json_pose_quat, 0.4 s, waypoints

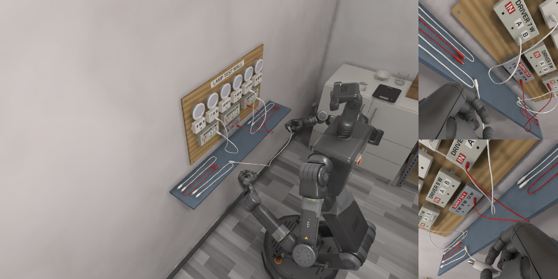R 323 -203 1010, 6 100 -6, 95 -7 -32, 0, tips 18 34 107, 19 55 109, 6 43 72, -10 41 64, -22 40 58. L 320 206 1009, 7 -100 -6, -94 -9 32, 0, tips 17 -37 106, 19 -57 108, 6 -43 74, -10 -40 66, -22 -39 59. Base. Camera -175 1066 2149, 49 -54 -68, -77 -64 -5
{"right": {"position": [0.323, -0.203, 1.010], "rotation": [0.545, -0.603, -0.407, -0.417], "gripper": 0.000, "thumb": [0.018, 0.034, 0.107], "index": [0.019, 0.055, 0.109], "middle": [0.006, 0.043, 0.072], "ring": [-0.010, 0.041, 0.064], "little": [-0.022, 0.040, 0.058]}, "left": {"position": [0.320, 0.206, 1.009], "rotation": [0.543, 0.608, -0.402, 0.418], "gripper": 0.000, "thumb": [0.017, -0.037, 0.106], "index": [0.019, -0.057, 0.108], "middle": [0.006, -0.043, 0.074], "ring": [-0.010, -0.040, 0.066], "little": [-0.022, -0.039, 0.059]}, "base": [0.000, 0.000, 0.000]}

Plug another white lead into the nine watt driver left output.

{"right": {"position": [0.322, -0.202, 1.010], "rotation": [0.544, -0.603, -0.408, -0.417], "thumb": [0.018, 0.035, 0.106], "index": [0.019, 0.052, 0.108], "middle": [0.006, 0.043, 0.073], "little": [-0.021, 0.040, 0.059]}, "left": {"rotation": [0.545, 0.606, -0.400, 0.418], "index": [0.018, -0.056, 0.107], "middle": [0.007, -0.044, 0.074], "ring": [-0.010, -0.040, 0.067], "little": [-0.021, -0.039, 0.059]}, "base": [0.000, -0.107, 0.003]}
